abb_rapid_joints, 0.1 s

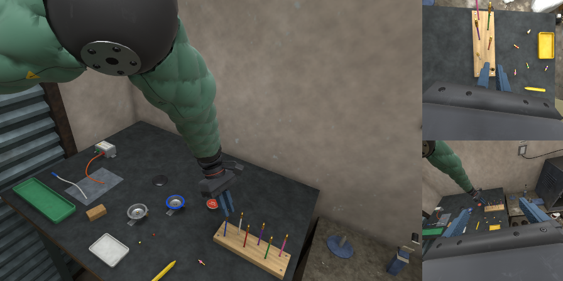R joints 46 47 -24 137 -108 63 11, 636 -121 560, 53 78 -34, 83 -55 5, 110. L joints 110 -16 143 104 105 61 38, 787 341 146, 32 -38 -87, -77 -64 0, 15. Torso joints 820. Camera 648 -154 727, 12 83 -54, 99 -11 6
T_ROB_R: MoveAbsJ [46.1,47.3,-24.0,136.9,-107.9,62.6,11.4], vmax, fine, tool0;
T_ROB_R: g_MoveTo 110.0;
T_ROB_L: MoveAbsJ [110.3,-15.6,143.4,103.9,105.4,61.5,38.3], vmax, fine, tool0;
T_ROB_L: g_MoveTo 14.9;
Set_torso [819.6];

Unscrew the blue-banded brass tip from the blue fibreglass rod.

T_ROB_R: MoveAbsJ [46.0,47.4,-23.9,136.9,-107.8,62.5,11.3], vmax, fine, tool0;
T_ROB_L: MoveAbsJ [107.5,-14.2,140.3,96.2,89.5,70.9,23.5], vmax, fine, tool0;
